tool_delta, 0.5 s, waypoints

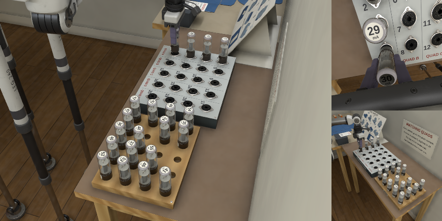R 26 748 1171, 1 100 0, -29 0 -96, 30. Base. Camera 861, -1 69 72, 100 1 0

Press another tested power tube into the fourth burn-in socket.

R500500510500500500492 B500500500
